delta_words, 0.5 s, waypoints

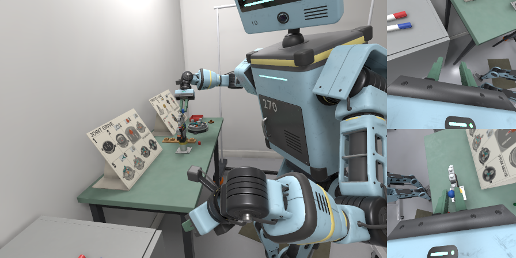R -81 311 1239, -14 77 -63, -98 1 22, 16. L -23 381 430, -46 71 53, 75 0 66, 41. Base. Camera 1354, -2 33 94, 100 7 0

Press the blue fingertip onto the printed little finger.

R left 7 down 25 away 5 tipaway 0 close 15 L right 1 B500500500
